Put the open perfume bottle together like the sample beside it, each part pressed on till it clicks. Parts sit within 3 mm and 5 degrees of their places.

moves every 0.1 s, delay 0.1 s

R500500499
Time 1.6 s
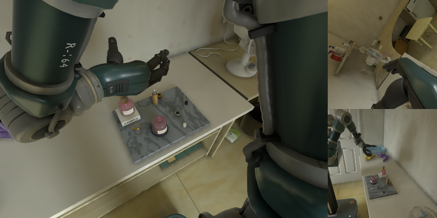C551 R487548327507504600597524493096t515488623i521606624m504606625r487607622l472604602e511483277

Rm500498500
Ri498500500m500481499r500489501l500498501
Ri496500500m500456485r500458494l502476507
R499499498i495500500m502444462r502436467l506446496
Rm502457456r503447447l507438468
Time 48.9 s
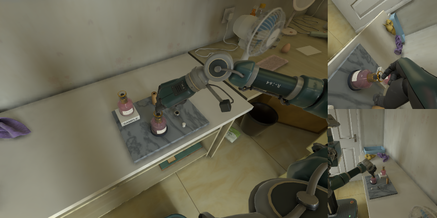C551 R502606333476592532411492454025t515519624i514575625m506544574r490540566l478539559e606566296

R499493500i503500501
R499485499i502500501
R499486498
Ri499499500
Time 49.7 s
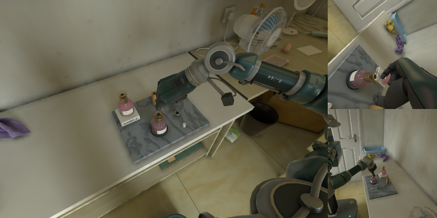C551 R503601332479593531411495454025t515519624i515575626m506544574r490540566l478539559e606566297

R505469485t501484500i500516500
R509467475t500482500i500518500
R511467469t500481499i500517499
R511470468t500483499i500515498
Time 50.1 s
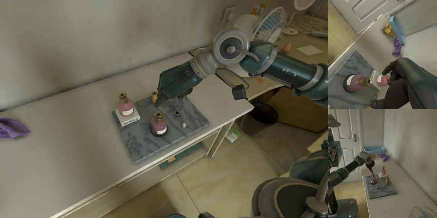C551 R506587325479593532411495454053t515501625i515593626m506544574r490540566l478539559e609560292

R508476476
R505481485
R501489494
hold
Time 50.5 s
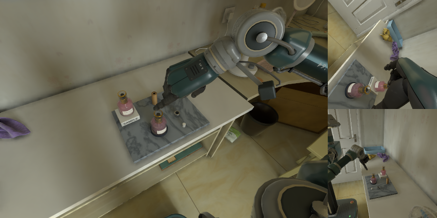C551 R509578317479593531411495454072t515488623i515606624m506544574r490540566l478539559e612557289

hold
hold
hold
hold
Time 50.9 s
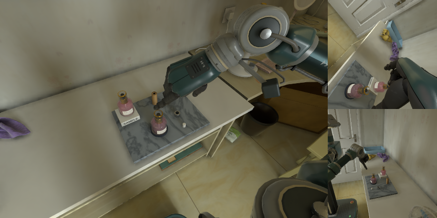C551 R509577317479593531411495454072t515488623i515606624m506544574r490540566l478539559e611557289

hold
hold
hold
hold
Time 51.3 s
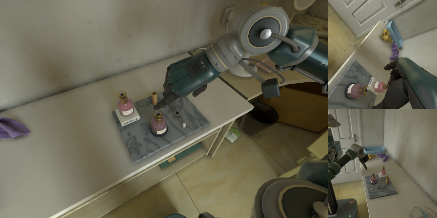C551 R509577317479593531411495454072t515488623i515606624m506544574r490540566l478539559e611557289

hold
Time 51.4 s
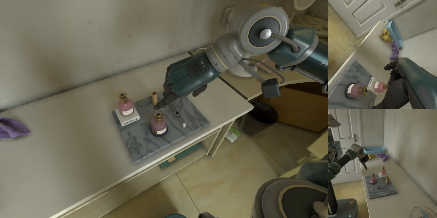C551 R509577317479593531411495454072t515488623i515606624m506544574r490540566l478539559e611557289

hold
hold
hold
hold
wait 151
done
